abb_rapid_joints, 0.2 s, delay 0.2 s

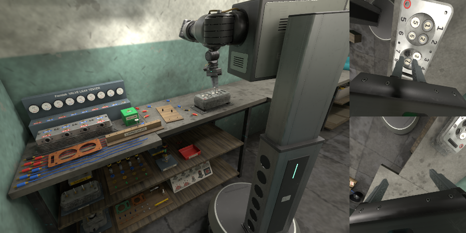R joints 123 35 -127 123 -62 14 -158, 450 -260 1102, 0 0 -100, 48 88 0, 110. L joints 91 3 -114 77 -67 18 90, 511 44 951, -20 -5 -98, 95 25 -20, 22. Torso joints 837. Base. Camera -598 596 1341, 87 -19 -45, -24 -97 -6
T_ROB_R: MoveAbsJ [123.2,34.8,-126.6,123.3,-62.0,14.0,-158.3], vmax, fine, tool0;
T_ROB_R: g_MoveTo 110.0;
T_ROB_L: MoveAbsJ [91.2,2.5,-113.7,76.7,-67.3,18.2,90.0], vmax, fine, tool0;
T_ROB_L: g_MoveTo 22.3;
Set_torso [836.6];
Set_base [0.0,0.0,0.0];

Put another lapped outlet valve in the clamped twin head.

T_ROB_L: MoveAbsJ [90.8,2.4,-113.8,76.4,-67.1,17.9,89.9], vmax, fine, tool0;
T_ROB_L: g_MoveTo 0.3;
Set_base [0.1,0.0,0.0];
